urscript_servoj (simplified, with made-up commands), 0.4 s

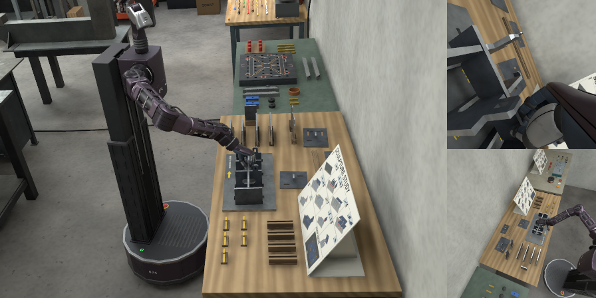R joints 84 49 -118 94 26 -44 60, 577 -257 91, 18 -35 -92, 94 33 6, 0, tips 13 32 103, 19 45 105, 5 44 105, -8 33 52, -17 32 46. Torso joints 770. Base. Camera 935 -1778 1246, -24 79 -56, 97 24 -7
servoj([1.4732, 0.8613, -2.0616, 1.6468, 0.4455, -0.7682, 1.0417])
rq_move(255)
set_thumb([0.013, 0.032, 0.103])
set_index([0.019, 0.045, 0.105])
set_middle([0.005, 0.044, 0.105])
set_ring([-0.008, 0.033, 0.052])
set_little([-0.017, 0.032, 0.046])
set_torso([0.770])
set_base([0.000, 0.000, 0.0000])

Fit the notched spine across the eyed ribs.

servoj([1.4626, 0.8567, -2.0593, 1.6337, 0.4408, -0.7607, 1.0434])
set_thumb([0.016, 0.054, 0.092])
set_index([0.017, 0.034, 0.100])
set_middle([0.004, 0.033, 0.098])
